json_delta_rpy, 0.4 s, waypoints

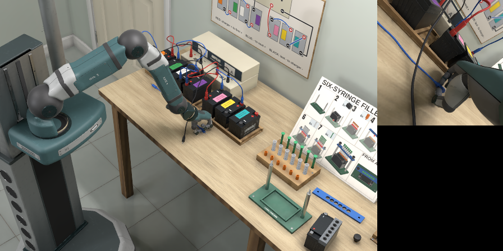R 342 526 776, 14 -1 -99, 33 94 4, 2, tips 17 34 106, 19 58 107, 6 44 74. Base. Camera 1152 -749 2226, -42 60 -68, 81 58 2

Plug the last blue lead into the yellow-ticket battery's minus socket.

{"arm": {"position": {"x": -0.8, "y": -1.1, "z": -2.4}, "rotation": {"roll": -0.1, "pitch": 0.1, "yaw": 0.1}, "grip": 0.00, "thumb": {"thumb_x": 0.7, "thumb_y": 4.1, "thumb_z": -2.6}, "index": {"index_x": 0.8, "index_y": -4.6, "index_z": -2.5}, "middle": {"middle_x": 0.0, "middle_y": 0.0, "middle_z": -3.0}}, "base": {"forward": -0.1, "left": 0.0, "turn_left": 0.0}}
